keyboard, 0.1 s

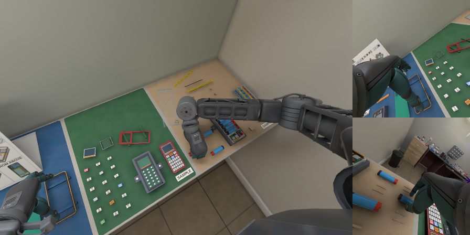R 132 656 205, 2 100 -5, 42 -5 -91, 14, tips 15 27 125, 15 67 125, 7 44 74, -10 40 66. L -319 519 24, -1 100 0, 51 0 -86, 96, tips 15 12 123, 21 -106 124, 4 -106 125, -13 -107 122. Base. Camera 1499, 6 87 49, 100 -7 0

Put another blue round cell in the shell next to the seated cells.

R> d1 f1 x1
